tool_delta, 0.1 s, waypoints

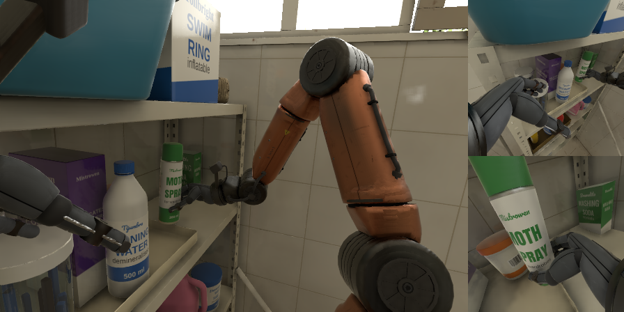R -148 256 586, -83 41 -39, -42 0 91, 45, tips 12 9 104, 17 66 105, 3 67 105, -11 66 102. L -120 99 182, 40 66 64, 85 -1 -52, 81, tips 13 10 103, 18 -89 104, 3 -89 105, -11 -90 102. Camera 351, 1 21 98, 100 -5 0

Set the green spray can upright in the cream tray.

R508452531525499490486t503534491i500480495m501488497r500496499 L500501500
